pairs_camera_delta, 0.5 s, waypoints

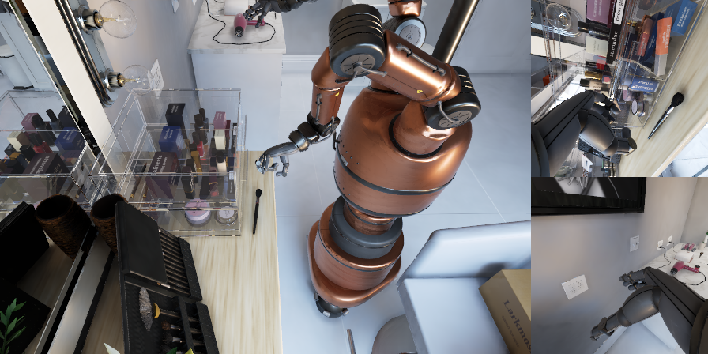R -49 -557 1092, -72 66 23, -44 -69 58, 81, tips 13 -10 103, 18 89 104, 3 90 105, -11 90 102. L 14 -3 892, -21 93 31, 97 16 18, 17, tips 13 -18 90, 14 -61 91, 5 -36 63, -9 -34 56. Camera 779, 1 -68 -74

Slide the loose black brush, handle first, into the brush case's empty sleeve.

R: position x=+0 y=+0 z=+0 | L: position x=-2 y=+0 z=+10 rotation rx=-2.1 ry=+3.9 rz=+1.6 grip=+1 thumb thumb_x=+0 thumb_y=+0 thumb_z=+0 index index_x=+0 index_y=+0 index_z=+0 middle middle_x=+0 middle_y=+0 middle_z=-1 ring ring_x=+0 ring_y=+0 ring_z=+0
